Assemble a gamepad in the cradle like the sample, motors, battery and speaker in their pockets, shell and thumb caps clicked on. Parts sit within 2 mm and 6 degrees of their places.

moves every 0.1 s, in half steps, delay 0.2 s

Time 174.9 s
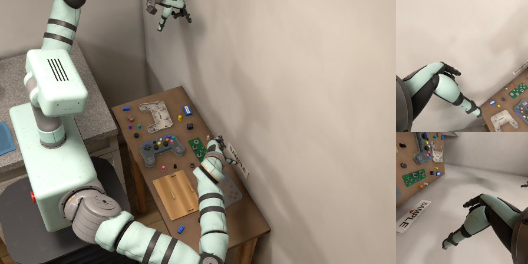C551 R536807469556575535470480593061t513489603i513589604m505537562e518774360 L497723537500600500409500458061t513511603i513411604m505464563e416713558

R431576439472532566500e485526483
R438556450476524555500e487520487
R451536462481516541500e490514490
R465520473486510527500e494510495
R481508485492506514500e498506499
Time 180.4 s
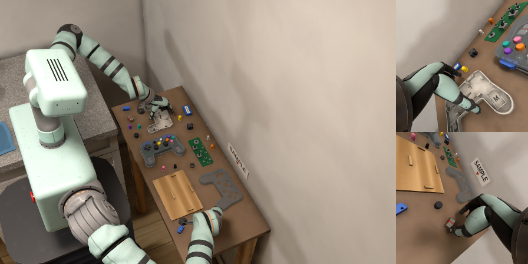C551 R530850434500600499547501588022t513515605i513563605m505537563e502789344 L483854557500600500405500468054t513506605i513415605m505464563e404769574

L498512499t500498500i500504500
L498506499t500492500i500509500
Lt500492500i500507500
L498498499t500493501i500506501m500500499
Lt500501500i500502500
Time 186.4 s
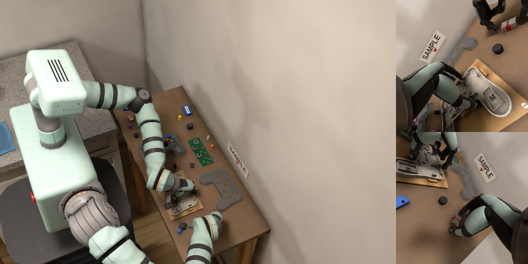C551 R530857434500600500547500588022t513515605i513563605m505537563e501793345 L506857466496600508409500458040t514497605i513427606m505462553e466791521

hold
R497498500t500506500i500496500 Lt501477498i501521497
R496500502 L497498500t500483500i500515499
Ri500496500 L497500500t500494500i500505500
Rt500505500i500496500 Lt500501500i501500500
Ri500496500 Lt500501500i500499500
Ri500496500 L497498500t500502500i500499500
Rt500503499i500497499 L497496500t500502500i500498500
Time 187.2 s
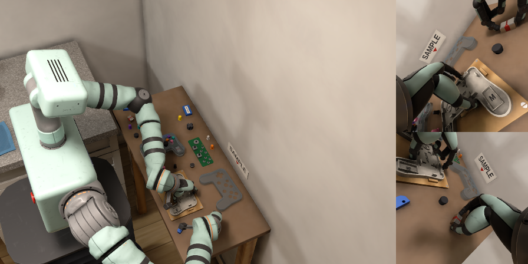C551 R530857434500600500547500588013t513522605i513558605m505537563e501794345 L506857466496600508409500458043t513499605i513425605m505462553e465791521

Rt501508498i501492498m500500498 L499492502t500505500i500493500m500500501
Rt501513496i502488497m500500497 L499482502t500504500i500493500m500501505
R497494500t501513496 L497470500500502500500m500500505
R497482500t500514496i501487496m500500497 L498456506500504500500i500499500m500500505e507470513
R492472504500504500500t501513496m500500497 L497452518500508500500m500500505
R476466515498514499500 L497468543502520501500
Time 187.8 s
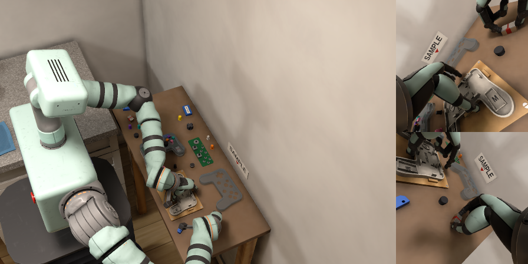C551 R530857434500600500547500588011t513524604i514557605m505537560e501793345 L506853466496600508409500459052t513504604i513417605m505463557e466788523

R455468529498524499500m500500497 L498486572506532502500t500497500i500504500m500500503
R425480548499540502500 L498496597507542500500t500495500i500506500
R404492562500556500500 L496498613507552500500i500505500
R397496565501560498500i502487497m500500498 L496498620509556502500t500495500i500503500e432446604
R405496561501556498500 L497498622509556502500i500504500e428440591
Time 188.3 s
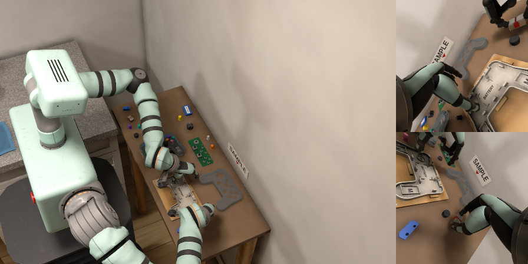C551 R518851441499600499567501574011t513524604i513557605m505537556e497807353 L507848484498599513401500486045t513501605i513422605m505463562e457779545

R429500544498542499500 L497496619508556499500t500499500i500501500e426440577
R455506526498526499500m500501499 L497496619507558498500t500497500i500504500e426440564
R479510511 L498498617507558498500t499500500i500499500e440438545
R493508502500502500500 L500498618508556496500e465430523
L499500616508556496500
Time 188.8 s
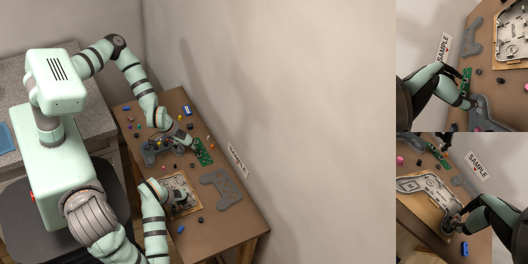C551 R499851453500600500590500543011t513524604i513557605m505537554e483827371 L506848518508598520408500539039t513497605i513426605m505463562e438762565

R500500497 L501498617506556495500
L501494620505556494500
L500492618505556494500e526486482
L497498606504552495500e506536502
L495506592502544497500e497560508
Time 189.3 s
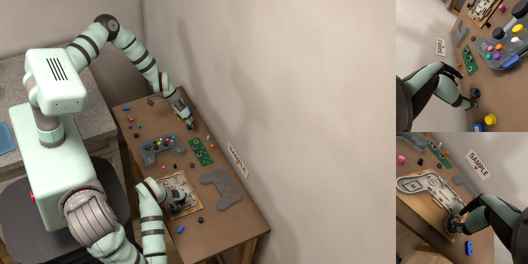C551 R499852453501600499590500543011t513524604i513557605m505538553e483826371 L507848548523595519437500577041t513497605i513424605m505463562e439748563

L494512566502530497500e496560505
L495516536501516498500e499552502
L497514513501506498500e500534500
L499508502501502498500e500520500
hold
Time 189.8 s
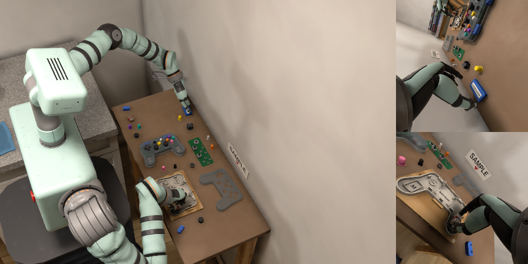C551 R499852454500600499590500543011t513524604i513557605m505538553e483827371 L507851571532594511468500595041t513497605i513424605m505463562e439762564

hold
hold
hold
Rt500512497m500500499
hold
R500498497 L500496493
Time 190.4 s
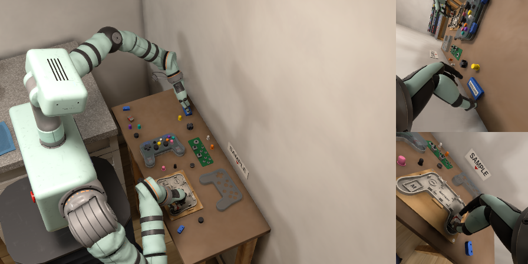C551 R499852454500600499590500543011t513524604i513557605m505538553e483827371 L507852571533594511468500595041t513497605i513424605m505463562e439762564

hold
hold
hold
R497498498501502498500 L501504498
R495500496504504495500 L503512500
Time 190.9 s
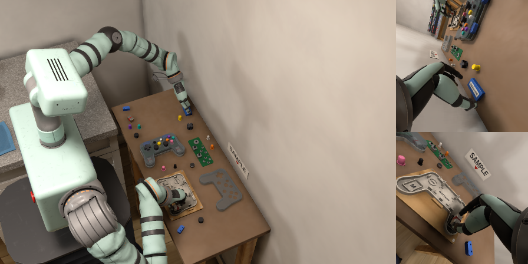C551 R499853453500600499590500543011t512523604i513557605m505538552e483827371 L507852570533594511468500595041t513497605i513424605m505463562e439762564

R495500496 L501518498
R497500498 L500522497
R500502497501500498500 L500518497
R500506497 L498510499
R498506499
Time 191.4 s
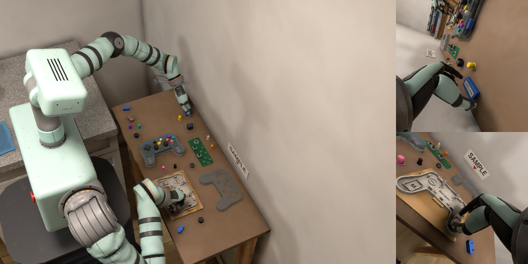C551 R499853453503600501591497541011t512523604i513557605m505538552e482827370 L508857570533594511468500595041t513497605i513424605m505463562e440768563

R498506499
hold
hold
Rt502513496i502487496
hold
hold
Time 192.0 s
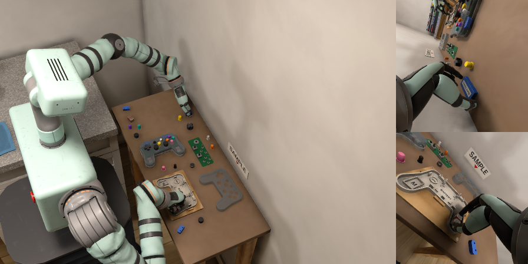C551 R499855453503600501591497541011t512523604i513557605m505538552e483827370 L508858570533594511468500595041t513497605i513424605m505463562e441768562

Rt501510498i501490498 L498498499500502500500t500498500i500503500
R498496496t500503499i500497499 L498500499t500493500i500505500
Rt500499500i500501500 Lt500491500i500505500
R498496499t500499500i500501500 L498498496t500497500i500505500
Rt500498500i500502500 Lt500498500i500505500
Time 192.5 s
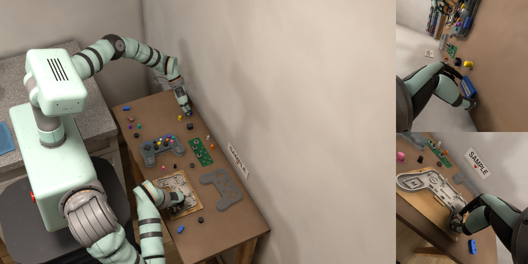C551 R499855453503600501591497541013t513522604i513558605m505538552e482827369 L508858570533594510469500595033t513492605i513429605m505463562e441769562

R498494499t500498500i500502500 Lt500501500i500502500
R498482499t500496500i500504500 Lt501493500i500506500m500500498
R501470498t500496500i500502500m500499502 L498494499t501487499i501512499m500500497
R508460496500496500500m500499506 L498484499t501485498i501513498
R519458495500488500500t500501500i500498500m500499510 L498470499t501484498i501516498m500500497
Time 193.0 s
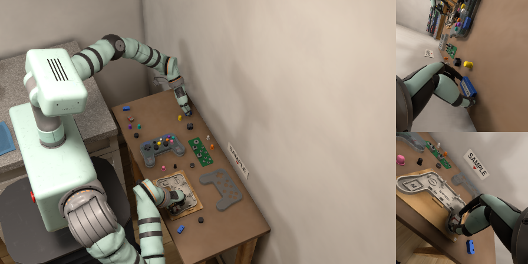C551 R499852453503600501591497541019t512518604i513562605m505537553e482828370 L508858570533594510469500595030t513490605i513432605m505463561e441769562

R549472489499470502500t500506499i500496499m500500507 L498452496t501484498
R582490482499452502500t500502500i500498500m500500504 L499442492m500500497
R608498477498438503500t500504499i500496499 L498456476
R622496475498430503500t500498500i500501500 L497480455
R617492476499432502500 L496492426500498500500m500500498
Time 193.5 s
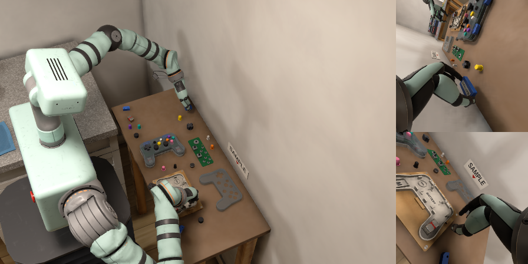C551 R516847450501600500572500570014t512521604i513559605m505536562e499810360 L507848568533594511469500595029t513490605i512432605m505463557e438759565

R601492480502444501500t500498501i500502501 L492496403500496500500
R568492487503464500500 L489496386500496500500
R533494493501482498500 L490496379500496500500m500500498
R511496496501492498500 L489496376499496502500
L489496376497496500500
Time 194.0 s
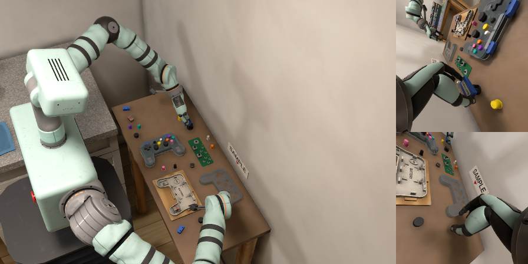C551 R538846446500600500536500593017t512519605i513560606m505536562e509793355 L507848545532594512466499594029t513490605i512432605m505463555e437752565

L491496377498496499500
R498498499 L491498377
L491498377500498500500
L491498377500496500500
L491496377498496499500
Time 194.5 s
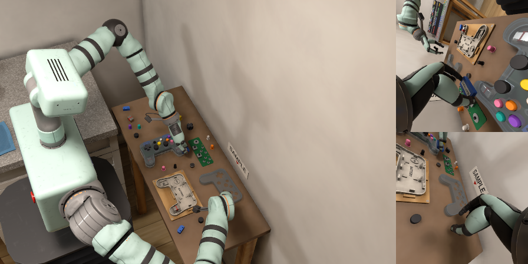C551 R539846446500600500534500594016t512519605i513560606m505536562e509792355 L504848508531594513462499593029t513490605i512432605m505463553e448751557

L493496378498496499500
L493496388500496500500
L492498403
L494498435498498499500
L496500462
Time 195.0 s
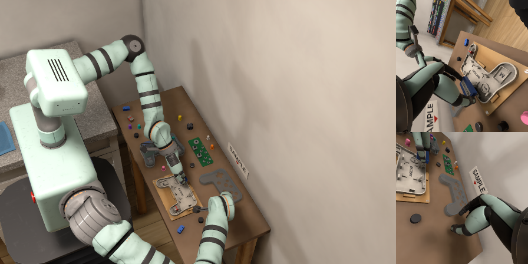C551 R539846446500600500534500594016t512519605i513560606m505536562e509792355 L503848476530594515459499591029t513490605i512432605m505463553e462757543

L497512485
L497522498t500484498m500499499
L497524500
L499520502
L499510502
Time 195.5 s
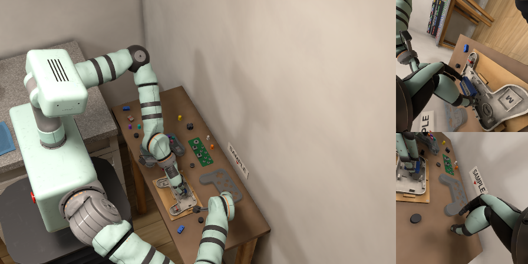C551 R539846446500600500534500594016t512519605i513560606m505536562e509792355 L502852471531594514458500591030t512490605i512432605m505462553e464763540

L497502500
hold
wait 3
R498496503 L498496503
L496498505
R496496502
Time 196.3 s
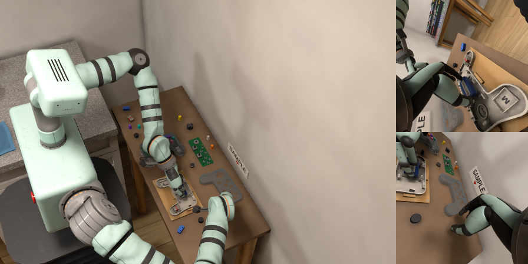C551 R539846446500600500534500594016t512519605i513560606m505536562e509792355 L502854471531594514458500591030t512490605i512432605m505462552e463765541

hold
hold
hold
L498500499500500497500
L498504499
L497508500
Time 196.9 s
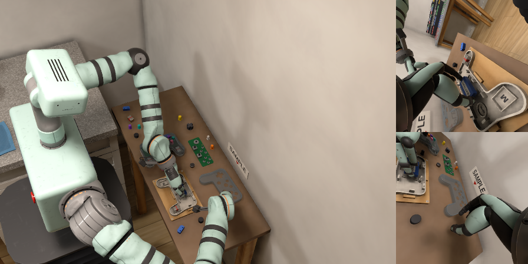C551 R538846446500600500534500594016t512519605i513560606m505536562e509792355 L502854471531594514458500591030t512490605i512432605m505462552e463765541

L497506500
L497504500
L497502500
hold
hold
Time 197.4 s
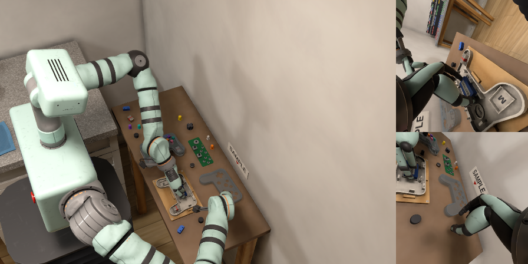C551 R538846446500600500534500594016t512519605i513560606m505536562e509792355 L502856471532594514458501591030t512490605i512432605m505462552e463768541

L497496500t500488499i501512499
Lt500496500i500504500
L497496500t500501500i500499500
L497496500t500501500i500499500
Lt500502500i500498500
R498496503 L497492500t500502500i500498500
R493496510 L497482500t500505500i500495500m500500501
R487498520 L498470503i500496500m500501505
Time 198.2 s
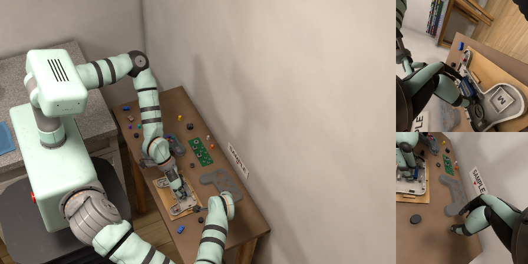C551 R538846446500600500534500594016t512519605i513560606m505536562e509792355 L502856471532594514458501591033t512492605i512430606m505462552e463768541

R474498550 L494452508499498502500t501502500
R462496582 L487442517m500500505
R451496606 L472458546498496503500m500500505
R444496619 L456482574497492508500t500499500i500501500m500501505
R439496625 L444494596494490511500t500494500i500507500e434472570
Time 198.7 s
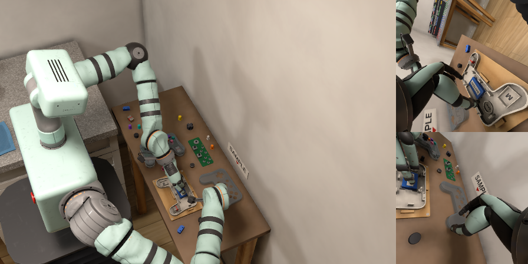C551 R532846460500600500534500594016t512519605i513560606m505536562e512798369 L501846474531594514457501590039t512495605i512426606m505463558e459758547

R439498622 L436496607494490511500t500490500i500511500
R442506615 L432498612495490514500t500498500i500502500
R448512604 L432498612495488514500i501500500
R464518573 L432498612493488512500t500498500i500503500
R478522541 L432498612493488512500t500497500
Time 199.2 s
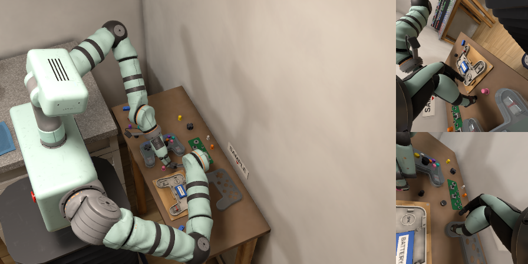C551 R517847493500600499535501594016t512519605i513560606m505536562e511806400 L484844502520597511449501586029t513490605i512433606m505464562e436750565

R489518517 L435498611495488514500
R498508503 L436498610496488512500t500499500i500502500
L435498611494490511500t500495499i501506499m500500499
R501498496500500500500 L435500611493490512500t500498500i500500499m500499500e439476504
L438504606493488512500t500498500i500499500e441494505
